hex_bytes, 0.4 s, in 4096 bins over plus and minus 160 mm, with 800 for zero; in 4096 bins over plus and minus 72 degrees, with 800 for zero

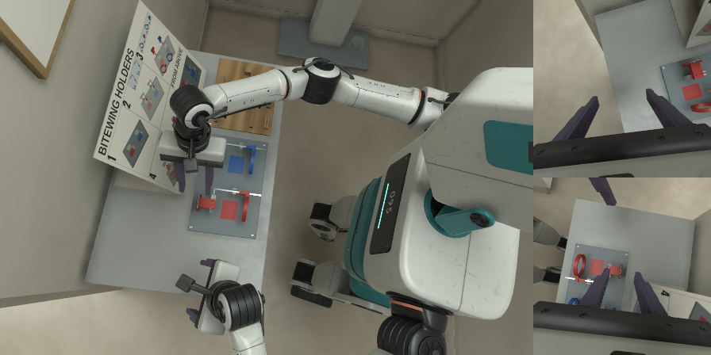R -82 793 201, -4 94 -33, -99 0 10, 51. L -62 824 -30, -33 94 8, 24 0 97, 98. Base. Camera 960, 11 95 28, 99 -11 0

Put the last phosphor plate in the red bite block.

done
